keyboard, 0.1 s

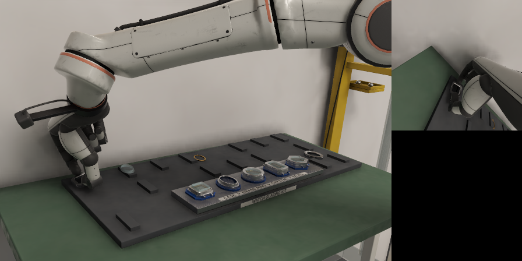R -205 350 744, 18 97 15, -61 -1 80, 18, tips 24 38 155, 24 93 156, 9 61 94, -14 58 84, -30 58 76. Base. Camera 370, 2 30 95, 100 -5 0

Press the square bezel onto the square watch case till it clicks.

> d3 r8 s1 x15 middle 0 1 -2 ring -1 1 -1 little 0 1 -3
